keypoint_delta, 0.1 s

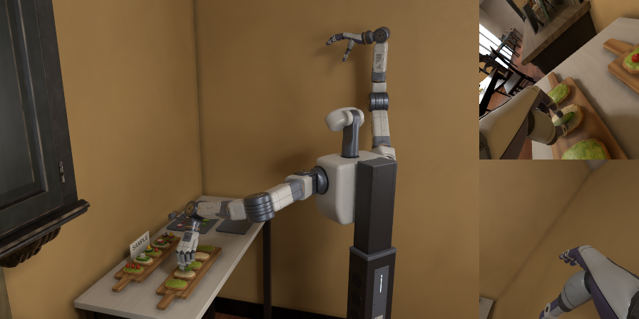R 479 3 2111, -60 72 35, -61 -69 40, 96, tips 15 -12 123, 21 106 124, 4 106 125, -13 107 122, -28 104 102. L -237 811 1471, 0 100 0, 29 0 96, 4, tips 16 -33 124, 16 -60 125, 6 -44 70, -10 -41 61, -22 -40 56. Base. Camera 871, -1 25 97, 100 2 0

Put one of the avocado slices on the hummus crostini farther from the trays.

R500500500 L500507500499501495501501504t500498500i500501499m500500500r500500500l500500501 B500500500
